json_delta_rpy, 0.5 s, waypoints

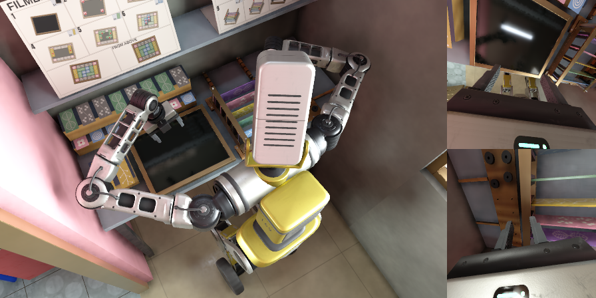R 396 -350 966, -2 -26 -97, -7 97 -25, 34. L 388 149 1048, -2 -21 -98, 0 -98 21, 85. Base. Camera -210 321 2049, 38 -25 -89, -57 -82 -1

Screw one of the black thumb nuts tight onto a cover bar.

{"right": {"position": {"x": -29.3, "y": -39.0, "z": 18.7}, "rotation": {"roll": 8.3, "pitch": 9.8, "yaw": 48.4}, "grip": 0.36}, "left": {"position": {"x": -0.1, "y": 0.1, "z": -0.1}}, "base": {"forward": -0.2, "left": 0.0, "turn_left": 0.0}}
